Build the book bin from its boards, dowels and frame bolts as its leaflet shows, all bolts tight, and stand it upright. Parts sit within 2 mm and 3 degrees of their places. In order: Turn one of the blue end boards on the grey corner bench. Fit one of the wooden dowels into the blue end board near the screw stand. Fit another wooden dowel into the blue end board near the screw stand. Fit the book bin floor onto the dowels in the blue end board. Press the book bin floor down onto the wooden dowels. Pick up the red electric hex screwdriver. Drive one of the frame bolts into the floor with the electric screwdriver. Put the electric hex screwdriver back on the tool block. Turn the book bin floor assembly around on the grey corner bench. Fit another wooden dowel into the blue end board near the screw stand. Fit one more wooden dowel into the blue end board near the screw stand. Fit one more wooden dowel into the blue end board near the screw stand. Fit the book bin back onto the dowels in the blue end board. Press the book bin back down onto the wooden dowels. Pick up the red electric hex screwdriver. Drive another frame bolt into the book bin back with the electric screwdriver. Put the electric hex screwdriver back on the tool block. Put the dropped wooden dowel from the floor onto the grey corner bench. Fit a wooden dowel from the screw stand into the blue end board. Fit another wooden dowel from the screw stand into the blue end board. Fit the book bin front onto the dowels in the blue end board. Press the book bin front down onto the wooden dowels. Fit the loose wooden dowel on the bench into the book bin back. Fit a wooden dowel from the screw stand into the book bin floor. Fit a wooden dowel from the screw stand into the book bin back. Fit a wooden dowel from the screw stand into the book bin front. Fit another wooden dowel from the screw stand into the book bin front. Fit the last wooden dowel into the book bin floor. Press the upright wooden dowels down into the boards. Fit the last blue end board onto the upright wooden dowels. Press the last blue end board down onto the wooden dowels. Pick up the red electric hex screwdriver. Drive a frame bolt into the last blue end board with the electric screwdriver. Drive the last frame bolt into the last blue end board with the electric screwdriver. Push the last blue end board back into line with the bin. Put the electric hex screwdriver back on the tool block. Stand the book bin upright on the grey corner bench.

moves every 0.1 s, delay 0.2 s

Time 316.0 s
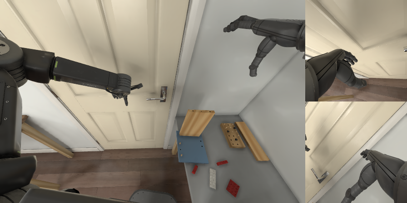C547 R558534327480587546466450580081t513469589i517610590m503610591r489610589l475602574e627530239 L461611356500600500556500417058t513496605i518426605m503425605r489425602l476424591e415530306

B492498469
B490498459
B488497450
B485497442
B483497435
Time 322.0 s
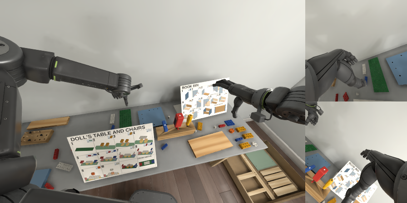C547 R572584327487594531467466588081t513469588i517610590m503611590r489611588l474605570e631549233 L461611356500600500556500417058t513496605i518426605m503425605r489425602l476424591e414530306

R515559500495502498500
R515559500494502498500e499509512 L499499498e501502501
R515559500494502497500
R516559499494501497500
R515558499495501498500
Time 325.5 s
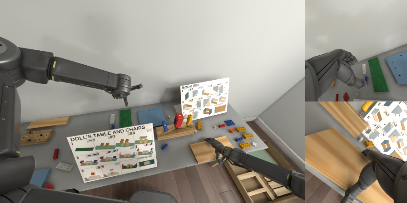C547 R600693315500600500477500597081t514469589i518612588m503611590r489612587l474605570e617592248 L461610355500600501555500417058t513496605i518426605m503425605r489425602l476424591e414530305

R504500477e502502477
R503500486500501499500t498500500e501501487
R501500493i499496504r501499501
Rt499500500
Rt499500500i499495504
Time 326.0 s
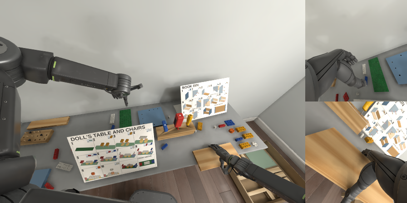C547 R603693306500600500481500598081t513469589i518612588m503611591r489611587l474605570e619594235 L461610355500600501555500417058t513496605i518426605m503425605r489425602l476424591e414530305

Rr500499501
R499498498i499494504
R499488500t499501500
R499476502500500501500t499501499
R502468501500503503500i500496502
R506468497500506506500t501500500i500501499
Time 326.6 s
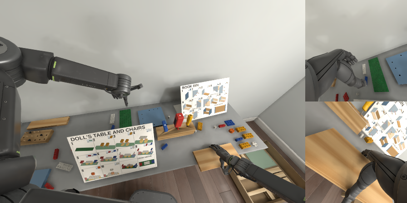C547 R603692305500600500481501598081t512469589i518609591m503611591r490611588l474605570e620594234 L461610355500600501555500417058t513496605i518426605m503425605r489425602l476424591e414530305

R512476492500510510500i500504497r500501500
R516485489500513514500
R518491487500515516500
R519493487500516517500
R520493486500516516500
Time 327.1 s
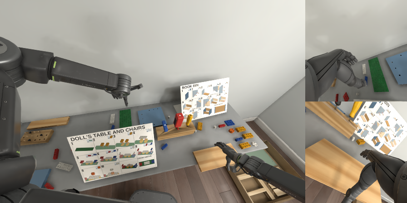C547 R605682305492600500489499599081t512469589i517608591m503611591r490611588l474605570e625584232 L461610355500600501555500417058t513496605i518426605m503425605r489425602l476424591e414530305

R520493486500517516500
R519493486499516516500
R519494486499516517500
R519494486500516517500
R520494485500516516500
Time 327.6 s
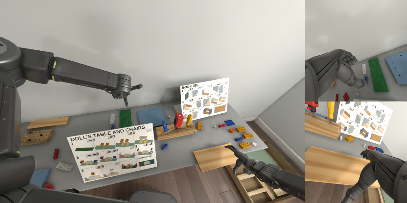C547 R614678299466594505516500599081t512469589i517610590m503611591r490612588l474605570e627576232 L461610355500600501555501417058t513496605i518426605m503425605r489425602l476424591e414530305

R519494485500516516500
R518495486499516516500
R518495486499516516500
R518495486499516516500
R517495486500516516500
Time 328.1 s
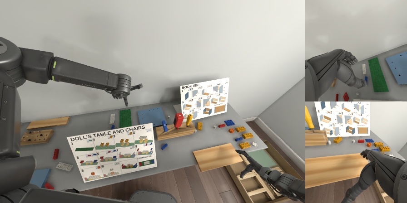C547 R621676294448584514536507593081t512469589i517610590m503611591r490612588l474605570e628574232 L461610355500600501555501417058t513496605i518426605m503425605r489425602l476424591e414530305

R515496487500517516500
R513497488500517516500
R510499489500516516500
R507500490500516517500
R504502491500516517500
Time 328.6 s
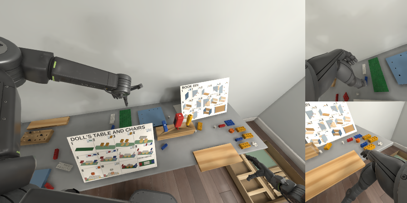C547 R629674289433568530557521580081t512469589i517610590m503611591r490612588l474605570e628574230 L461610355500600501555501417058t513496605i518426605m503425605r489425602l476424591e414530305

R501503491500516516500
R499504492500516516500
R496506493499517516500
R493507494499517516500
R490508495500516516500
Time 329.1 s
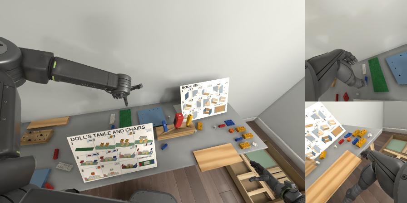C547 R631674285427550547567537565081t512469589i517610590m503611591r490612588l474605570e627577230 L461610355500600501555500417058t513496605i518426605m503425605r489425602l476424591e414530305

R489509496500516516500
R487510497500516516500
R485511497499516516500
R484511498499516516500
R483512497500516517500
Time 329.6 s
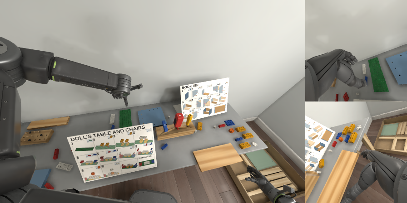C547 R628677284430534563570553549081t512469589i517610590m503611591r490612588l474605570e625582229 L461610355500600501555501417058t513496605i518426605m503425605r489425602l476424591e414530305

R484511497500517517500
R484511497500517516500
R484511498499516516500
R483511498499516516500
R483511498500516516500
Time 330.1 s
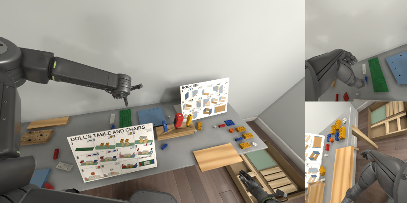C547 R622682284443517580563572530081t512469589i517610590m503611591r490612588l474605570e623587229 L461610355500600501555501417058t513496605i518426605m503425605r489425602l476424591e414530305

R483511498500516516500
R484511498500516516500
R484510498499516516500
R483510498499517516500
R484510499500516516500
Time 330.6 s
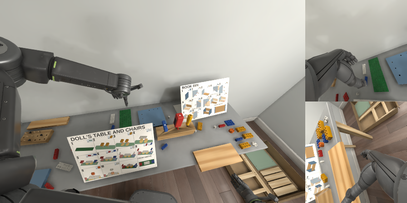C547 R615687284461505592549586516081t512469589i517610590m503611591r490612588l474605570e620593228 L461610355500600501555501417058t513496605i518426605m503425605r489425602l476424591e414530306

R488507498500511511500
hold
hold
hold
hold
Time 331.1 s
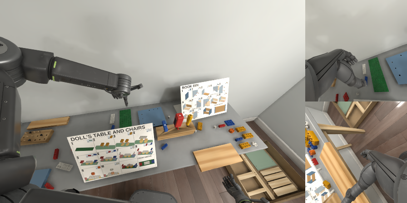C547 R611691283479500598534594507081t512469589i517610590m503611591r490612588l474605570e618597228 L461610355500600501555500417058t513496605i518426605m503425605r489425602l476424591e414530306

hold
hold
R500499501
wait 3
R498499508t500502503i500497503m500496503r500495503l501497503
R496499518t500508507i500492507m500491507r500490507l502493508
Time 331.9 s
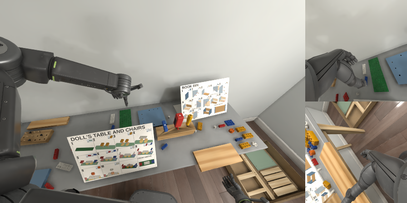C547 R611691284479500598534594507081t512469589i517610590m503611591r490612588l474605570e618597228 L461610355500600501555501417058t513496605i518426605m503425605r489425602l476424591e414530306

R494499525t500511509i500488509m500487509r500487509l502489511
R494499526t500510507i501487509m500487509r500488508l501489510
R494499525i501486508m500487507r500488507l500489508
R494500523t500504502i500487507m500488505r500489505l500491506e497504513
R495500519t500504502i500488504m500488503r500489503l501490506
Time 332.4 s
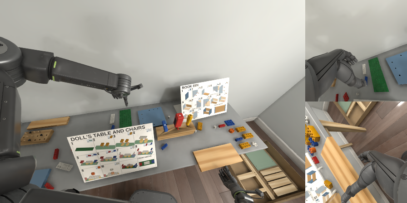C547 R609691292479500598534594507081t512480598i518597600m503597601r490597598l476592583e617598230 L461610355500600501555500417058t513496605i518426605m503425605r489425602l476424591e414530305

R496499515t500506503i500489502m500489501r499490502
R498499509t500508504i500490501m500489501r499489501
Rt500509503i500494500m500489500r500488500l500494503
Rt500512502i500495500m500495500r500495500l500497501
Rt500510501i500496500m500495500r500495500l500497501
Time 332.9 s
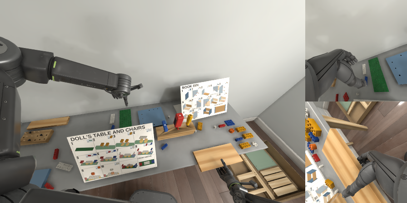C547 R608691299479500598534594507079t512488603i518579605m503579605r489580602l477581590e616599234 L461610355500600501555500417058t513496605i518426605m503425605r489425602l476424591e414530305

Rt500511501i500496500m500498500l500497501
Rt500504500i500499500l500498501
Rt502515500i500486500m500487500r500486500l499496501
Rt503525500i501489501m499490502r499488501l499499500
Rt503531498i501490501m499490502r499488501
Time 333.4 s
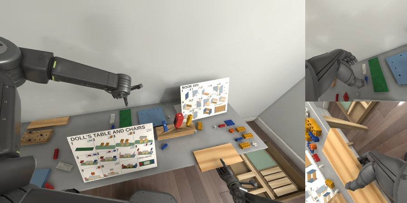C547 R608691300479500598534594507059t512502605i518574605m503573605r489574602l477576591e616599234 L461610355500600501555501417058t513496605i518426605m503425605r489425602l476424591e414530305

Rt504530495i500490500m500489500r500489500l500498500
Rt504526493i499489500m501488499r501488499l501497500
Rt504529488i499489499m501489498r501491499l501496500
Rt503531484i499487498
R500500500500500501500t502532483i500485497m500490497
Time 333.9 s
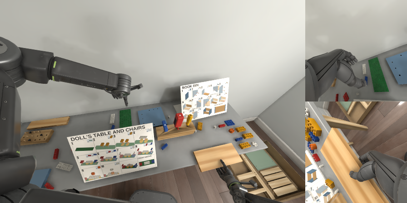C547 R608690300479500598534594507014t516532603i518560607m503556606r489555603l476572592e616599234 L461610355500600501555501417058t513496605i518426605m503425605r489425602l476424591e414530305

Rt501532482r500497499
Rt500532482r501495498
Rr501494498
Rr501493497
hold
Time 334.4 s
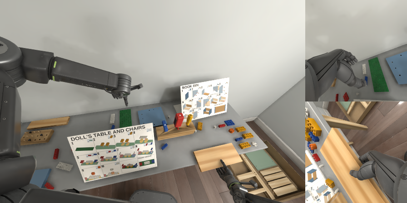C547 R608690300479500598533594507011t517534604i519561607m503556607r489552602l477570592e616599234 L461610355500600501555500417058t513496605i518426605m503425605r489425602l476424591e414530306

hold
R500497500
R500493500
R500487500r500499500
R500483499r500498500
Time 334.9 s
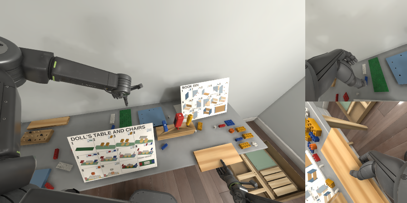C547 R608690300479500598533594507011t517534604i519561607m503556607r490551602l477570592e616599234 L461610355500600501555500417058t513496605i518426605m503425605r489425602l476424591e414530306

R500479497t500530482i499482496m501489496r500496500
R500476495m501488496r500494498
R500473494t500529483r501491497
R500472494r501490496
R500477495r502489495
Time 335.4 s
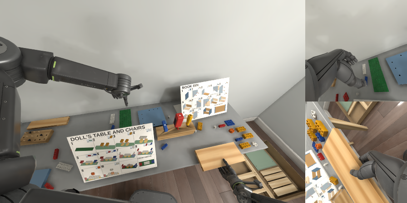C547 R608682299480501598533594506011t517536604i518562608m503557608r489552603l477570592e620593232 L461610355500600501555501417058t513496605i518426605m503425605r489425602l476424591e414530305

hold
R499494498
hold
hold
R499478499
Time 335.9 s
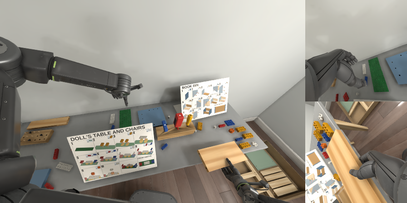C547 R608676297479501598533594506011t519536604i518562608m503555607r490549601l477570592e624586230 L461610355500600501555501417058t513496605i518426605m503425605r489425602l476424591e414530305

R500456499
R499440499
R499436499
R498435500
R499435500
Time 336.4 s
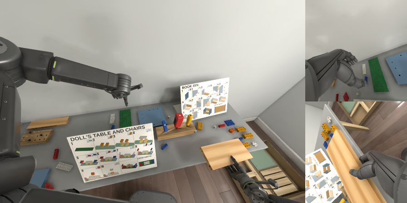C547 R608662297480501598533594506011t519536604i518562608m503555607r490549601l477570592e627576227 L461610355500600501555501417058t513496605i518426605m503425605r489425602l476424591e414530305

R499435500
R499435500502499500500
R498436499
R498437499
R498440499500499501500e488450480
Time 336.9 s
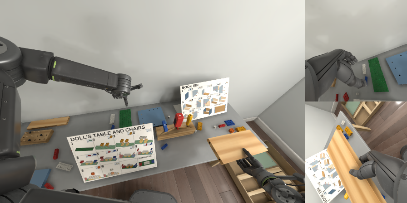C547 R608634297480501598533594506011t519536604i518562608m503555607r490549601l477570592e630552220 L461610355500600501555501417058t513496605i518426605m503425605r489425602l476424591e414530305

R498445500499497502500e485455478
R499456500497495504500e485461479
R500468500494494507500
R500480500491492510500
R500489500489490512500
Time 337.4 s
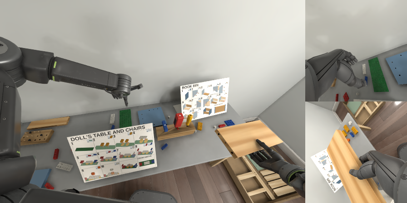C547 R608611297476503597530595504010t519536604i518562608m503555607r490549601l477570592e626531212 L461610355500600501555500417058t513496605i518426605m503425605r489425602l476424591e414530306

R498495500488489513500
R495497499487489513500
R487498498487488513500
R478498498486488513500
R468498497486488513500
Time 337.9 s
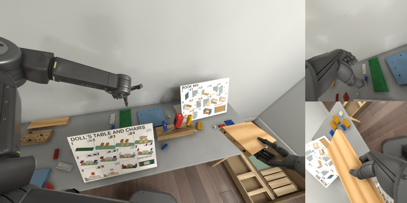C547 R607608297462514592514599491010t519536604i518562608m503555607r490549601l477570592e622529203 L461610355500600501555500417058t513496605i518426605m503425605r489425602l476424591e414530306

R460498497486489514500
R453498496487489514500
R450498496487489513500
R446498495488489513500
R444499495489489512500
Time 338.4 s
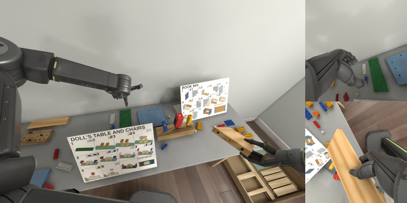C547 R591608296442523578496595469010t519536604i518563608m503555607r490548601l477570592e624532206 L461610355500600501555501417058t513496605i518426605m503425605r489425602l476424591e414530305

R441499494490490511500
R440499494491492510500
R438499494491493509500
R437499494491493509500
R437499494492492509500
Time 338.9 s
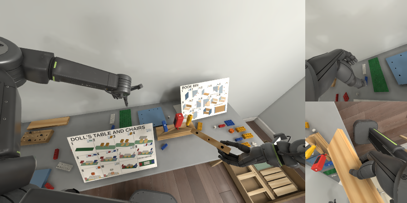C547 R566608293428524565487587453010t520536604i518563608m503555607r490548601l477570592e628538216 L461610355500600501555501417058t513496605i518426605m503425605r489425602l476424591e414530305

R437499494492493509500
R437499494492493509500
R437498494492493509500e490567541
R437498495492493509500e484564545
R437498494492493508500
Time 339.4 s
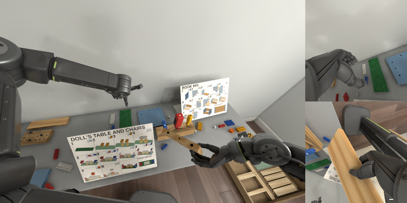C547 R539608291418522553482578440010t520536604i518563608m503555607r490548601l477570592e631561229 L461610355500600501555501417058t513496605i518426605m503425605r489425602l476424591e414530305

R437499493492493508500
R437499493492493509500
R437499493492493509500
R438499493491493509500
R438499493491493509500
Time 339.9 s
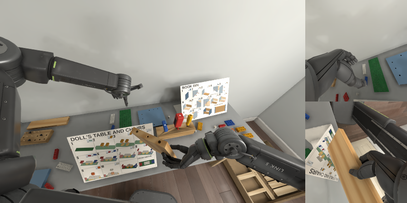C547 R512608288411518542480567429010t520536604i518563608m503555607r490548601l477570592e620587249 L461610355500600501555501417058t513496605i518426605m503425605r489425602l476424591e414530305

R438499493491493509500
R438500493492493508500
R438500493492493508500
R438500494492493509500
R442500494492493509500
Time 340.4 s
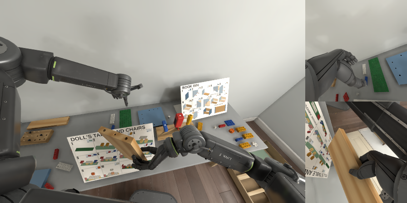C547 R484607285405511530480555419010t520536604i518562608m503555607r490547601l477570592e599605265 L461610355500600501555500417058t513496605i518426605m503425605r489425602l476424591e414530305

R460500495494495506500
R480500496
hold
hold
R502499499
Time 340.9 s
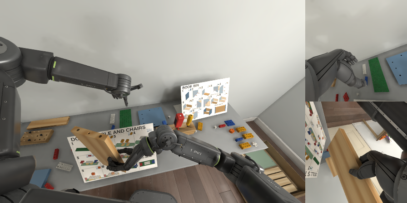C547 R466607283403505522483546413010t520536604i518562608m503554607r490547601l477570592e580612272 L461610355500600501555500417058t513496605i518426605m503425605r489425602l476424591e415530305

hold
hold
R501499499
hold
hold
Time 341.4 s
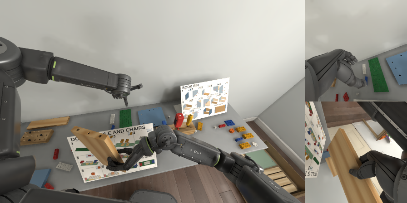C547 R466607283403505522483545413010t520536604i518562608m503554607r490547601l477570592e579612272 L461610355500600501555500417058t513496605i518426605m503425605r489425602l476424591e414530305

B500502501
B499508505
R500500499 B497518511
B495527517
B493536522
B492543527
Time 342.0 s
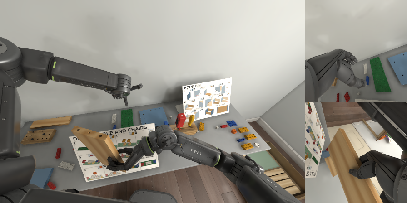C547 R465607283403505522482545413010t521536604i518562608m503554607r490547601l477570592e577612272 L460610355499600501556501417058t513496605i518426605m503425605r489425602l476424591e412530305

B490549531
B489554534
B488558536
B488561538
B488561539
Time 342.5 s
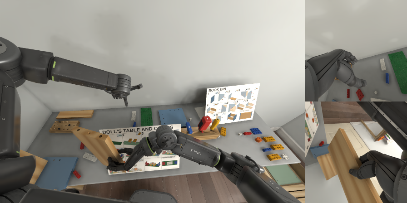C547 R466608283403505522483545413010t521536604i518562608m503554607r490547601l477570592e579612271 L461610355500600501556500417058t513496605i518426605m503425605r489425602l476424591e414530305

B488561538
B488559537
B489555535
B490550532
B492544528
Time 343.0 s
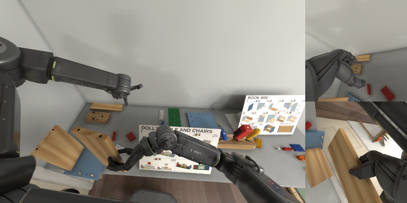C547 R466608283403505522483545413010t521536604i518562608m503554607r490547601l477570592e580612271 L461610355500600501555500417058t513496605i518426605m503425605r489425602l476424591e415530305

B493537523
B495529518
B496520512
B498510506
hold
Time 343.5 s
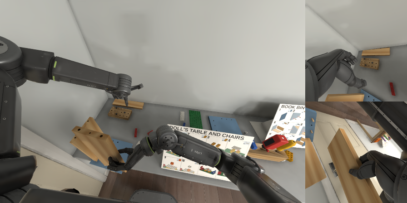C547 R467608284403505522483545413010t521536604i518562608m503554607r490547601l477570592e581612272 L462610355500600501555500417058t513496605i518426605m503425605r489425602l476424591e416530305

hold
hold
hold
hold
hold
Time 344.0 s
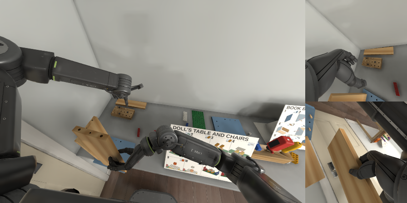C547 R466608284403505522482545413010t521536604i518562608m503554607r490547601l477570592e579612272 L462610355500600501555501417058t513496605i518426605m503425605r489425602l476424591e414530305

hold
hold
R502516499
R501533498
R501546498 L501498498
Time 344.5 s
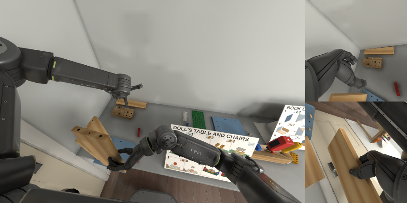C547 R466608284403505522483545413010t521536604i518562608m503554607r490547601l477570592e580612272 L461610355500600501555500417058t513496605i518426605m503425605r489425602l476424591e415530305

R501549498
R502549498 L502498498
R502549498
R502549498 L502499498
R501547498501500500500
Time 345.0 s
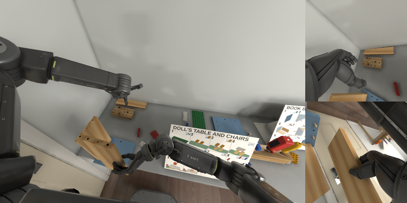C547 R466626284403505522483545413010t521536604i518562608m503554607r490547601l477570592e580617265 L461610355500600501555500417058t513496605i518426605m503425605r489425602l476424591e415530305

R501532498
R501516499
R501504499
hold
L501499499
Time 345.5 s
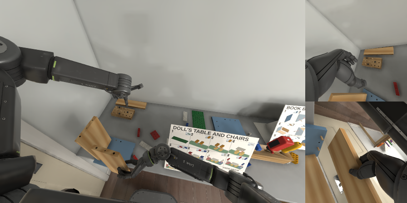C547 R466643283403505522483546413010t521536604i518562608m503554607r490547601l477570592e578620259 L462610355500600501555500417058t513496605i518426605m503425605r489425602l476424591e415530305

hold
hold
L502498498
L503498498
hold
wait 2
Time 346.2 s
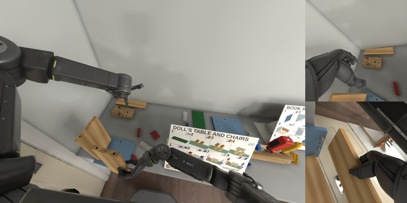C547 R466643283403505522483546413010t521536604i518562608m503554607r490547601l477570592e578620259 L462610354500600501555500417058t513496605i518426605m503425605r489425602l476424591e415529305

hold
R493501503501500501500
R486504507502499502500
R481505510503499502500
R480506511503499502500
R480506511504499502500
